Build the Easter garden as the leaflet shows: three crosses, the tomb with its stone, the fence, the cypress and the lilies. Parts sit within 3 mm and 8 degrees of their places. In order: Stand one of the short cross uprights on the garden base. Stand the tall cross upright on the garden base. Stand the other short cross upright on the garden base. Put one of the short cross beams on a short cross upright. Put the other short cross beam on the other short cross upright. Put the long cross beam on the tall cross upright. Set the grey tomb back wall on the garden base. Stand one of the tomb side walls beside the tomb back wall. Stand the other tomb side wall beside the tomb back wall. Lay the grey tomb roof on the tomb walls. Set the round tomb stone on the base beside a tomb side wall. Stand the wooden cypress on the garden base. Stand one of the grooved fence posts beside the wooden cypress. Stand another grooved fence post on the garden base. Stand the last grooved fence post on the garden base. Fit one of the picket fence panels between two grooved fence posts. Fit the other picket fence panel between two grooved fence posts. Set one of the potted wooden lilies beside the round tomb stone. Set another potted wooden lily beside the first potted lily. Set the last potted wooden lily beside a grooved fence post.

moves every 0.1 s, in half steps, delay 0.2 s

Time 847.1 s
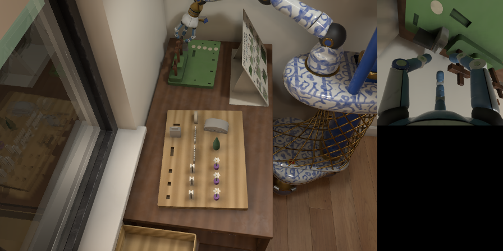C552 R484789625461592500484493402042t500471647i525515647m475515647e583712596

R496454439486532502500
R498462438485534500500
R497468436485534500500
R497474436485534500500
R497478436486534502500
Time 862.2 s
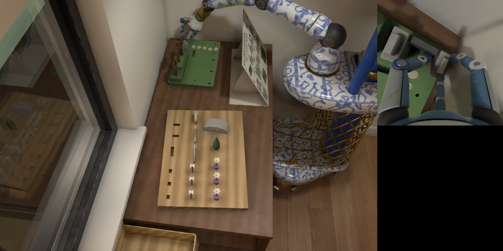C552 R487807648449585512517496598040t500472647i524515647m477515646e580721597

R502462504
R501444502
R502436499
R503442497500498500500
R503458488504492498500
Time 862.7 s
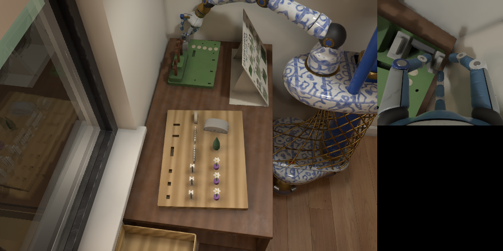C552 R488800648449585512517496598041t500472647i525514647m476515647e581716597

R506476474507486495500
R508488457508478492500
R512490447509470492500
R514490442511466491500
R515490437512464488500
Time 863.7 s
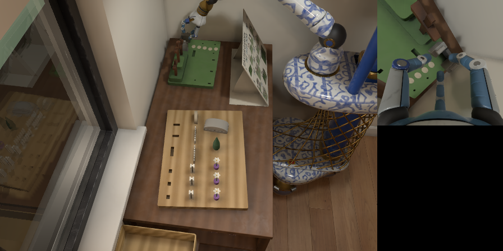C552 R493788627455589506474481595041t500472647i525514647m476515647e586697588

R514492440509464492500
R515494437508464492500
R513492438508464492500
R514494440508464494500
R514492440508462494500
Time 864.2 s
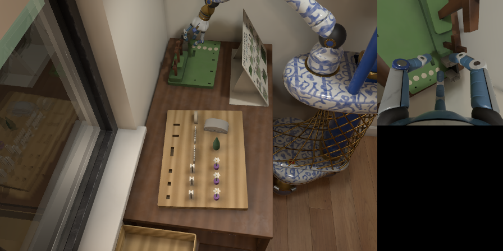C552 R497786610460592500444476579041t500472647i525514647m476515647e588690583

R516494439507462495500
R515494437507462495500
R513494438507464495500
R514492440507464495500
R514492440505462496500
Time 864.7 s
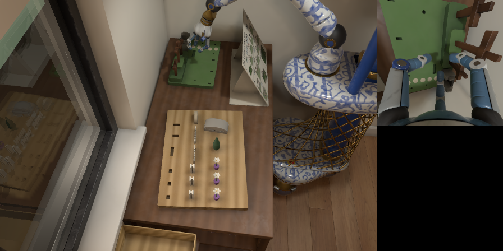C552 R501785594465593494420473553041t500472647i525514647m476515647e591685578

R514492440506462498500
R513494438506462498500
R515494437504462498500
R514492440504462498500
R514492440504462498500
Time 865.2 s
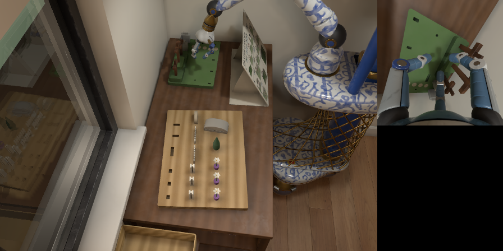C552 R505783577470595489406473521041t500472647i525514647m476515647e593682574

R514494440504462498500
R515494437502462499500
R515492437502462499500
R514492440503462501500
R514494440501462502500
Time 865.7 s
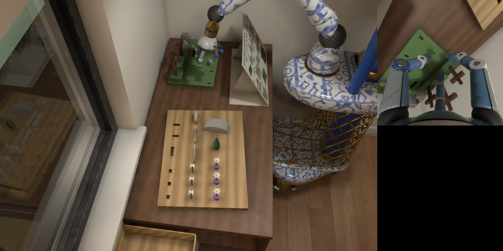C552 R509781561476596483404474486041t500472647i525514647m476515647e594680572

R514494440501462502500
R514494440501462502500
R513492438501462502500
R513492438499462503500
R514494440499462503500
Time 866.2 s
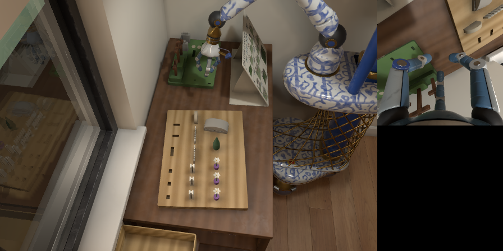C552 R513780544481596478416473454041t500472647i525514647m476515647e594679569

R514494440500462504500
R513492438500462504500
R513494438498462505500
R514500440498462505500
R514508440498462505500
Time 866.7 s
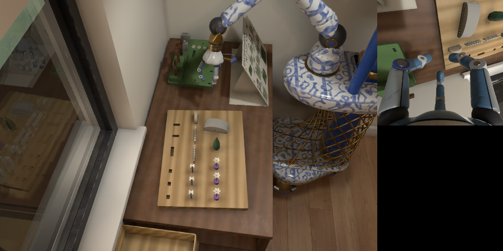C552 R517778528487595472438470428041t500472647i525514647m476515647e593679567

R513520438496462506500
R514532440496462506500
R514544440496464506500
R513546443496466506500
R512546447496468506500
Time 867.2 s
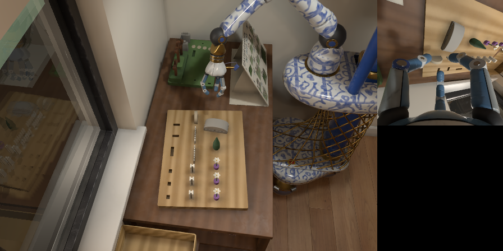C552 R521782511493594467468466411041t500472647i525514647m475515647e589683565

R508540462496476506500
R504532479498488505500
R503522492499496503500
hold
hold
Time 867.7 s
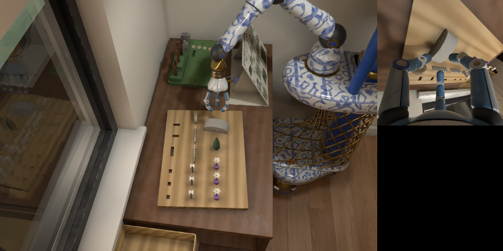C552 R523793500497593463492463407041t500472647i525514647m475515647e582691563

hold
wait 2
Rt500508503i511507501m488506501
Rt500518495i515509502m485508502
Rt500526487i515509502m485508502
Rt500525486i515509501m485509501
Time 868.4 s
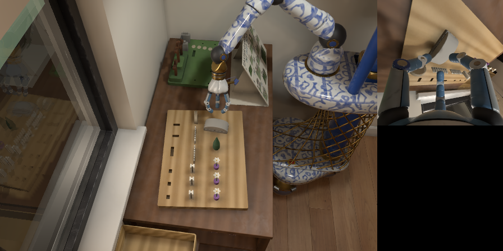C552 R524794499497593463492463408044t500473648i527515647m473516647e582692563

Rt500522483i515509500m484509500
Rt500518485i515509499m484509499
Rt500515485i512507499m487507499
Rt500513488i510505499m490506499
Rt500512482i507504499m492505499
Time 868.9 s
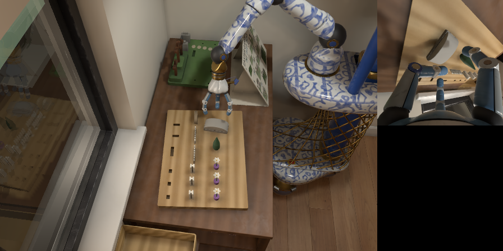C552 R524794499497593463492463408071t500511627i552530649m448530649e582692563

Rt500508489i506504499m493504499
Rt500503493i506504499m494504499
Rt500500496i505503499m494503499
R500502500i505503499
R498516501500498500500t500500496
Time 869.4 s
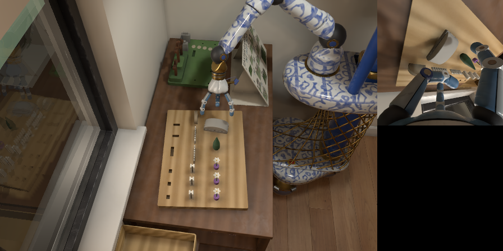C552 R524794499497593463492463408102t500527607i564537648m435538648e582692563

R497530499t500500496
R499538498t500500496
R500542500t500500497i501500500
R501544502
R500544500
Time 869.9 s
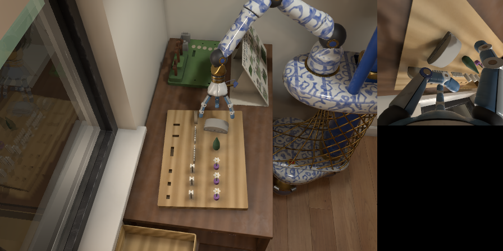C552 R523800499497593463493463408108t500527601i569540647m431540647e579695563

R500544500t500500501
R500542500t500501501
R500538500
R500530500t500499497
R502524499t500499498
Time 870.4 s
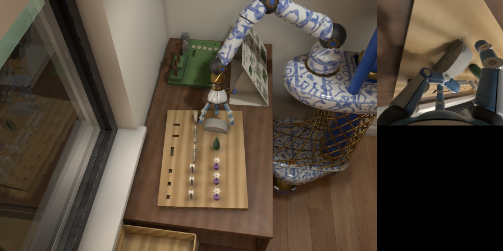C552 R523811499497593463493463408109t500527600i570540647m431540647e575702562

R502516499t500499498
R500508500
hold
hold
hold
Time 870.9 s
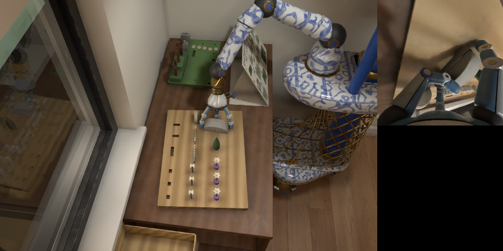C552 R523817499497593463493463408108t500527597i570540647m431540647e573705561

Rt500500501i497499500m502499500
Rm502499499
R500500500500498500500t500501502i497498500
Ri496498500m503498500
Rt500501502i496497500m505497500
Rt500500501i496497500m505497500
Rt500499498i495497500m505497500
Ri495498500m506497500
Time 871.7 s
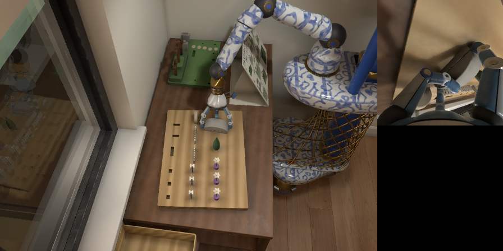C552 R523817499497593463494463407101t500528600i564537647m436537647e573706561

Rt500499498i494498500m508497501
Ri492498500m510497501
Ri490498501m512497501
Ri486498501m514497501
R501496502i483498502m516497502
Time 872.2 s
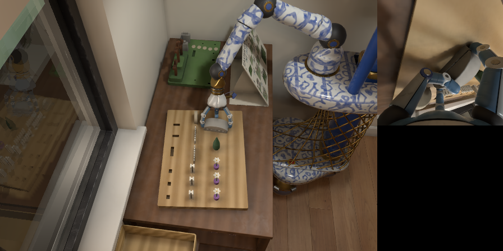C552 R523817499497593463494463407095t500527597i562534646m439534646e573706561

R501480502500502500500
R500458506500504500500
R499432518500508500500
R495412530502510499500
R494400537504510498500
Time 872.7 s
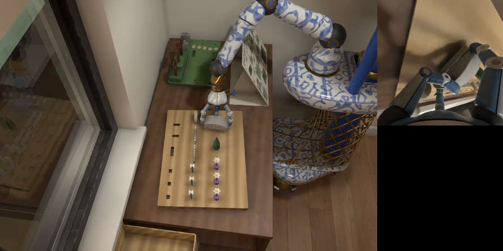C552 R523811500496593463492463408095t500527597i561534646m439534646e575702562

R494396537503510497500
R493396540501512497500
R492400543501514497500
R491422550503516497500
R489448561504518498500
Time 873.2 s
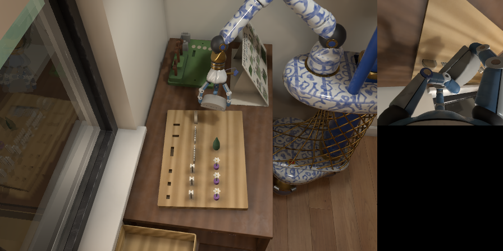C552 R521785510493594465482465408095t500526597i561534646m439534646e586687566

R485474582504526498500
R481492599506532498500
R481502608506534498500
R481504608504534498500
R481504610504534498500
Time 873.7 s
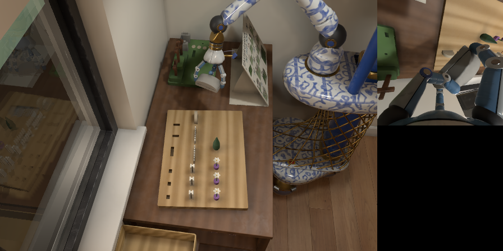C552 R517776531487595471461469414095t500527597i561534646m439534646e594680571

R480502611504534500500
R479504609504534500500
R479504609503536503500
R481504608502536504500
R481502610502536504500
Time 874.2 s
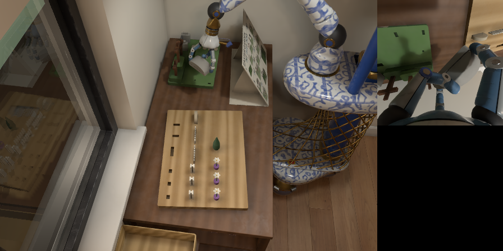C552 R511777560480596479436471429094t500526598i561534646m439534646e596680577

R481502610502534504500
R481502608502534504500
R481504610500534504500
R479504609500534506500
R479504609499536507500
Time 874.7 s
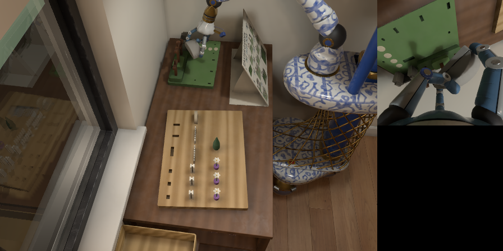C552 R505778589472595487417469453095t500527597i561534646m439534646e596683585

R481502608499536507500
R481504610499534507500
R481508608499534507500
R480526602497532508500
R482544592498528510500
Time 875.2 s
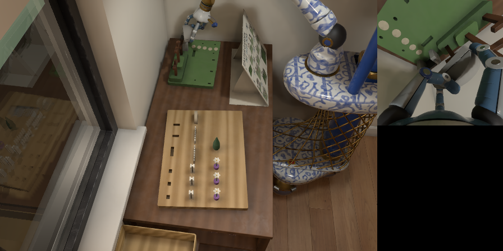C552 R500780619465593495408464482095t500527597i561534646m439534646e594691593

R487560571499522507500
R490564548500514506500
R495554524502508504500
R498538510
R500518500
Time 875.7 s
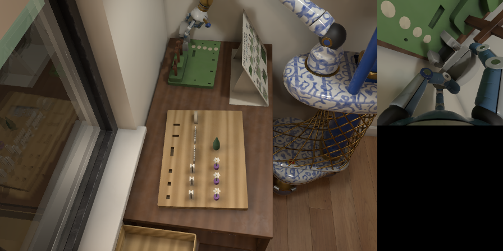C552 R496793638460592501408460501094t500526598i561534646m439534646e589706601

hold
hold
hold
hold
R499498498501496502500
R498498501503490503500
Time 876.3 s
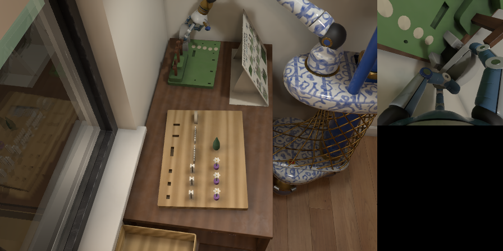C552 R496796639459591502409459502095t500527597i561534646m439534646e588709602

R498498501508486503500
R498500501509484505500
R496498500509484505500
R496498502509484505500
R498498501510484504500
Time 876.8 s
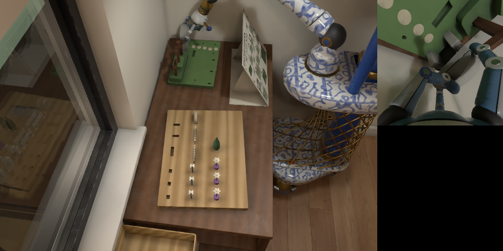C552 R495796639457590502410457490094t500526598i561534646m439534646e589709603

R499498503510484502500
R498498501508484503500
R498498501509484505500
R498498501509484505500
R499498503510484504500
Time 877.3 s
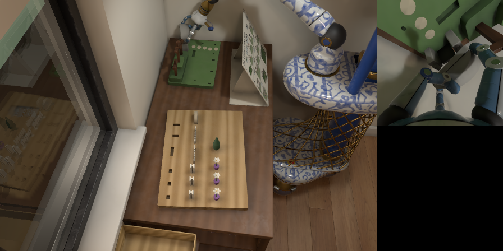C552 R494796639453588503414456473095t500527597i561534646m439534646e591708604

R498498501510484502500
R498498501510484502500
R496498502510484504500
R497498503509484505500
R498498501509486505500
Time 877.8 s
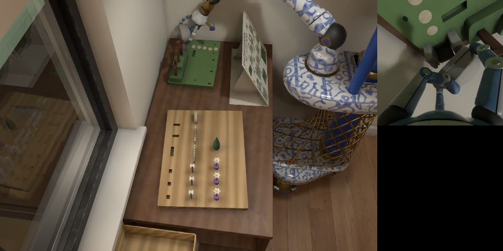C552 R493796639450587504421457457095t500527597i561534646m439534646e592708606

R498498501510486504500
R498498501510484502500
R498498501510484502500
R499498503510486504500
R498498501510486504500
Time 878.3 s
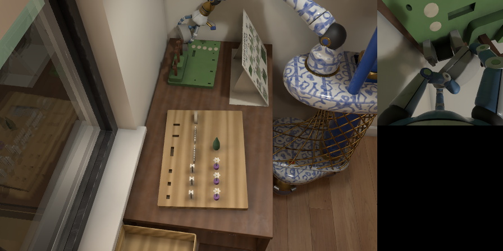C552 R493796640447585504430459442094t500526598i561534646m439534646e594708608

R498498501510484504500
R496500502512484503500
R499500503512486503500
R498498501510486502500
R498498501510486502500
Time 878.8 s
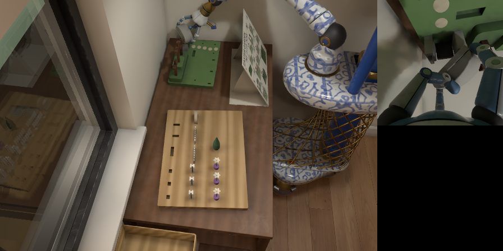C552 R492796640443582505440464429095t500527597i561534646m439534646e595708609

R498498501510486504500
R498498501512486503500
R498498501512484503500
R496498502512484503500
R499500503510486502500
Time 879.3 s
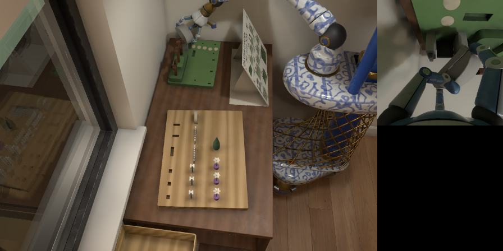C552 R491795641441580506451470418095t500527597i561534646m439534646e597708611

R498498501510486502500
R498498501512486503500
R496498502512486503500
R498498501512486503500
R499498503512486503500
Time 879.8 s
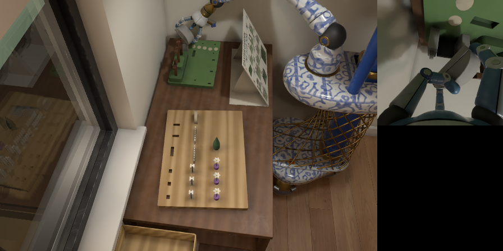C552 R490795641438578507464478409095t500527597i561534646m439534646e598709613

R498498501512486503500
R496500502512488503500
R496500502512488503500
R499498503512486503500
R499500503514486503500
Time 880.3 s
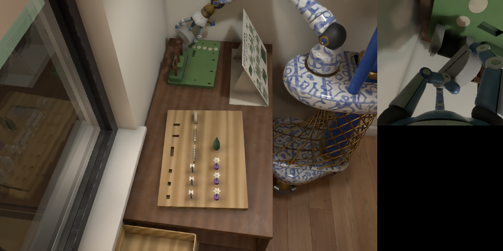C552 R489795641435575507476488404095t500527597i561534646m439534646e600710614

R498500501514486503500
R497498499514488503500
R498498501512488502500
R496500502512488503500t500499498i496498501m504500501
R497500503514488503500t500498499i494497502m506499501
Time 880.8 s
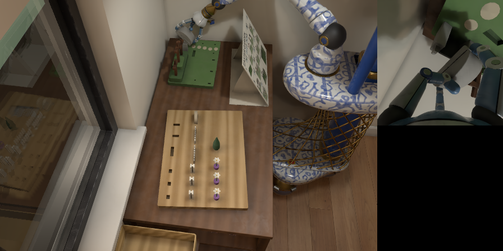C552 R489794642432573508488500401095t500526597i561535646m439534646e601711616

R496498502514486503500t500496501i491495502m509499501
R496498502514486503500t500499499i487495503m512498502
R499500503514488503500t500501499i483495502m514498501
R498498501514488503500t500502499i481497502m516497501
R498498501514488503500
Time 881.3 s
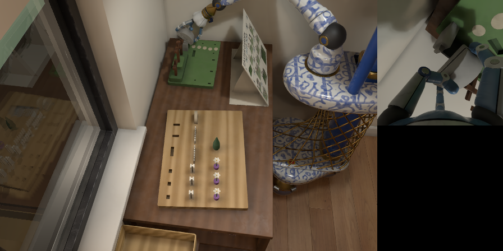C552 R488794642429570509500512401093t500524596i562533647m439534646e602712617

R496500502514488503500
R496500502514488503500
R498500501514488503500
R497500503514488503500
R500500500500500500500
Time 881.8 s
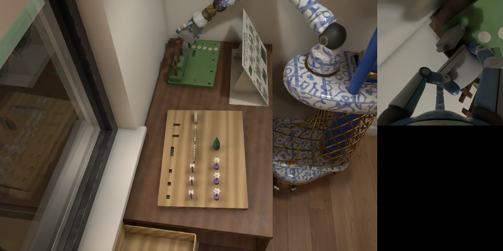C552 R487794642427567510510525404094t500525595i561533647m439534646e603713618

hold
hold
hold
hold
hold
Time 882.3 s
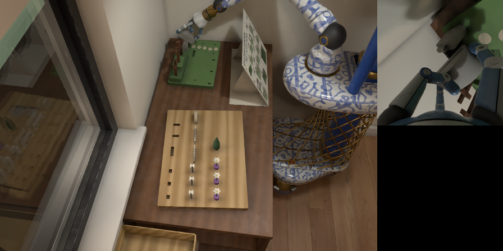C552 R487794642426567511510527404094t500525596i561533647m439534646e602712617

R502490499
R502482499
R503472497
R505470496497500499500
R504476494493506499500
R505486496487512499500
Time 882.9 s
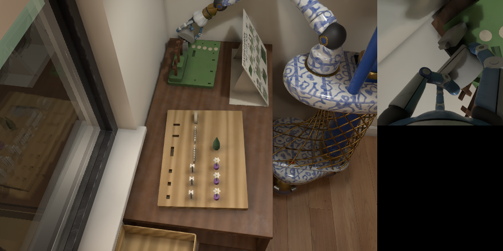C552 R488791642426567510511527404094t500525595i561533647m439534646e603710617

R508492492481516497500
R512494493477518497500
R511494491477520497500
R514494492476522495500
R513496490476522495500t500499498i495502500m504499501
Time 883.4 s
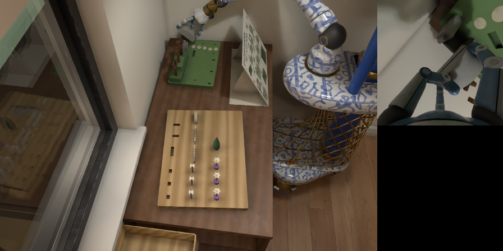C552 R490788640429570509500514401093t500525595i561533647m439534646e604706616

R515494489479522496500t500498498i493502500m506498502
R517496489479522496500t500498498i490503500m509497503
R517496489478522494500t500501501i488502500m512497503
R517498489478524494500t500502502i486500501m515497502
R517498489479524496500t500502503i483496502m516498502
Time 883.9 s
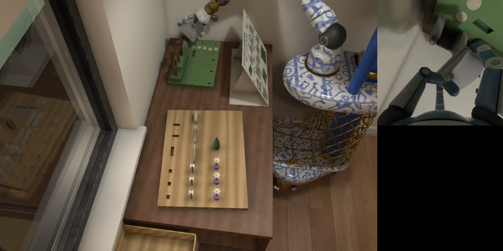C552 R494787638433574509480493402094t500524593i561536646m439534646e604701612

R519498488479524496500
R519498488479522496500
R518500486481522495500
R519500488481524495500
R519500488481526495500
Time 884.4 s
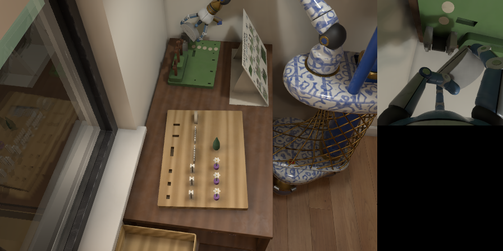C552 R498786635438578507459476412095t500526596i561536645m439533647e604696609

R521502487481524495500
R520506485481524495500
R519510488481526495500
R517514489481526495500
R517518489482524494500
